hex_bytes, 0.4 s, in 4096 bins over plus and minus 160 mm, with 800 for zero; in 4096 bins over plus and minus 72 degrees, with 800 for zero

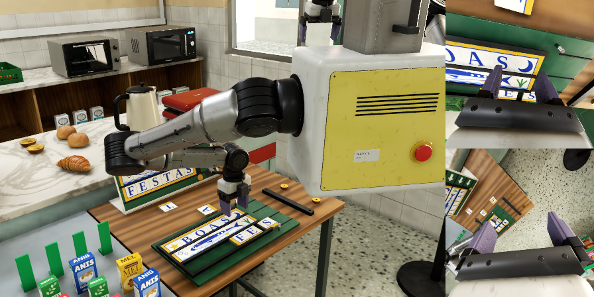R 302 153 1274, -3 98 20, 99 0 12, 94. L 24 640 1048, 0 100 0, 76 0 65, 61. Base. Camera 697, -1 39 92, 100 2 0

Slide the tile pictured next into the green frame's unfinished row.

800800800800800800000CD85768008048088175B1800800800
